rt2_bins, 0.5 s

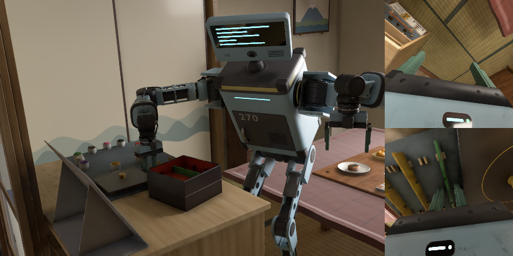R 529 -295 30, -1 0 -100, 95 -32 -1, 26. L 355 446 188, 0 0 -100, -25 97 0, 110. Base. Camera 1615 773 613, -77 -59 -26, -59 80 -6

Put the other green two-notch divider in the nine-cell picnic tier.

0 128 128 128 128 128 128 255 128 128 128 128 128 128 0 128 128 128
